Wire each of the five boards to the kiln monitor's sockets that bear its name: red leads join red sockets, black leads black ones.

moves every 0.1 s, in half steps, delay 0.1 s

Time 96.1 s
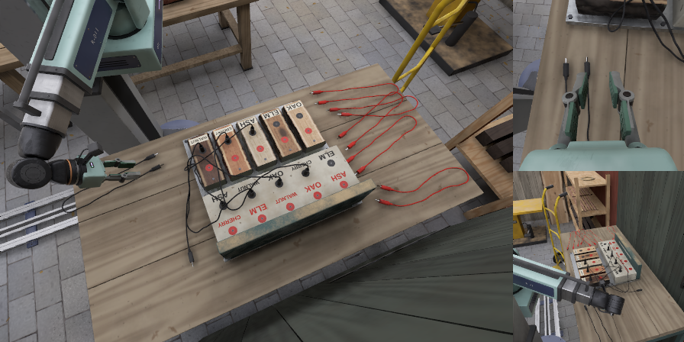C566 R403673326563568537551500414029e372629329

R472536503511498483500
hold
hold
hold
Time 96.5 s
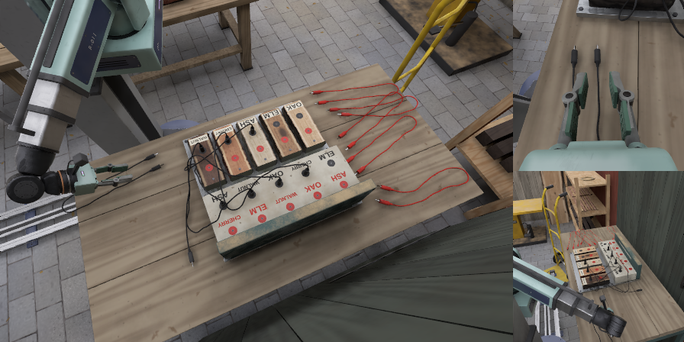C566 R396680327570557542552500415029e362640326

hold
R522506515
R543512527
R560522538
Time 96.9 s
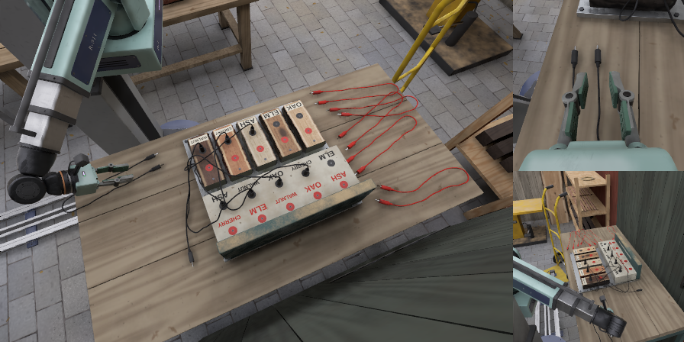C566 R397681328570557543552500415029e363640326

R564530539
R561540536500502500500
R553546533
R538544523
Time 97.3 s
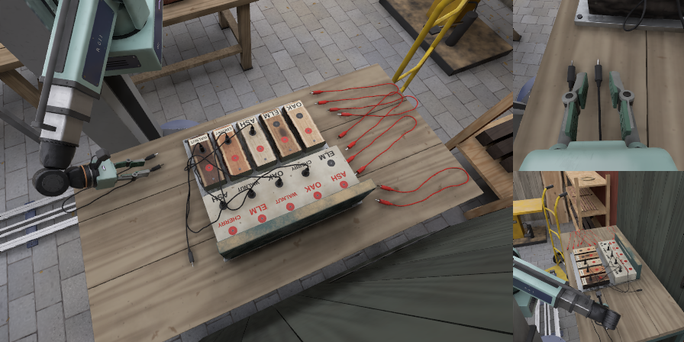C566 R406685334570557543552500415029e371644332

R522534515
R511522506
R503510503
hold
